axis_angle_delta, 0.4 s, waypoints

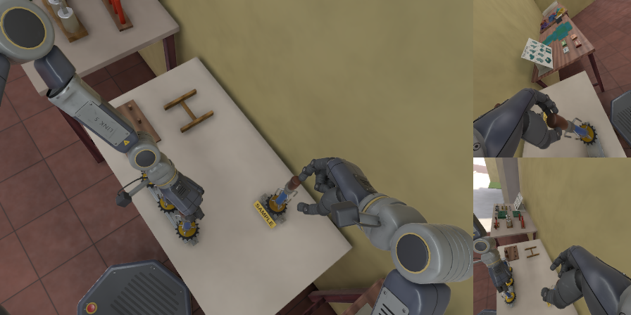R 475 -212 1391, -21 37 -90, 87 49 0, 24, tips 15 20 124, 15 74 125, 7 43 74, -10 40 66, -22 39 60. L 377 -8 1059, 0 0 -100, -2 100 0, 26, tips 15 -25 124, 25 -66 125, 6 -68 125, -9 -41 57, -22 -41 52. Base. Camera 232 -172 1946, 37 15 -92, 59 -80 10

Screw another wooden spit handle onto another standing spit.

right position: 0.0 0.0 0.0; gripper: 2.4; thumb: 0.0 0.0 0.0; index: 0.0 -0.1 0.0; middle: 0.0 0.0 0.0; ring: 0.0 0.0 0.0; little: 0.0 0.0 -0.1
left position: 0.0 0.0 1.1; rotation: 0.06 0.20 -0.98 0.1; gripper: 4.4; thumb: 0.0 0.8 0.0; index: 0.0 -1.1 0.0; middle: 0.0 -0.8 0.0; ring: -0.1 0.0 0.5; little: 0.1 0.1 0.3
base: 0.0 0.0 0.0
